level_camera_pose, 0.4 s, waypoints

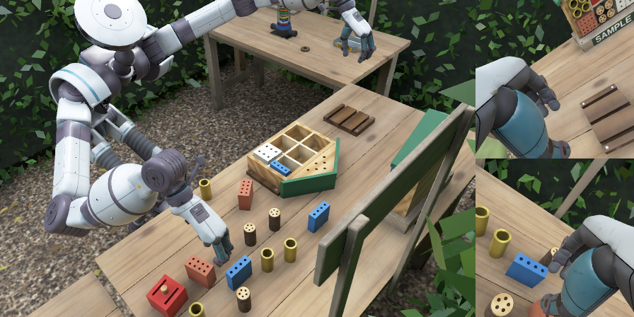R -119 795 525, -1 100 1, 67 1 -74, 35, tips 21 30 153, 30 86 155, 6 86 154. L 409 696 1321, 1 100 0, -68 0 73, 51, tips 21 -23 153, 30 -94 155, 6 -93 154. Camera 940, -5 68 73, 100 7 0
R470699381499600501567501426035t500500500i500500500m500500500 L602674580501600500432500573051t500500500i500500500m500500500

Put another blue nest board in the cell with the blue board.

R486708379500600500568500427035t501500500 L602674580500600500432500573051
